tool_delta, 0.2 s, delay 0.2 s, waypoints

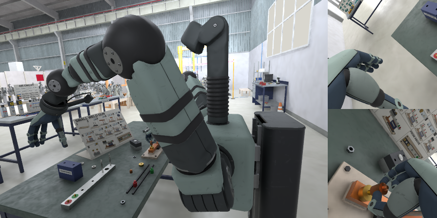R -109 436 1072, 0 100 0, -84 0 55, 7, tips 15 25 90, 15 51 92, 5 38 53, -9 36 47. L -346 178 483, 0 100 0, 95 0 -32, 81, tips 13 10 103, 18 -89 104, 3 -89 105, -11 -90 102. Base. Camera 518, -1 19 98, 100 6 0

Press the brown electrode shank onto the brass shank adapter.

R500501511500500500493t500505498i501494497m500500500r501499501 L500500500500500500500 B500501500
